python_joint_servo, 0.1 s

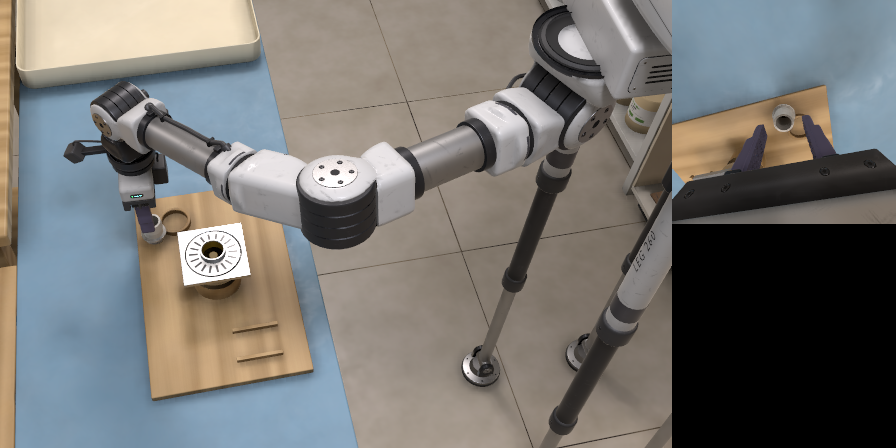R joints -27 94 101 78 -96 -80 -50, 830 -115 83, 0 0 -100, 0 -100 0, 50. Torso joints 671. Base. Camera 705 743 1156, -12 -59 -80, -98 18 2
arm.servo_j([-0.477, 1.633, 1.766, 1.368, -1.672, -1.393, -0.877])
arm.gripper.move(0.050)
torso.move(0.671)
base.move(0.000, 0.000, 0.000)

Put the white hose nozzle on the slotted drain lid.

arm.servo_j([-0.478, 1.621, 1.773, 1.367, -1.661, -1.383, -0.877])
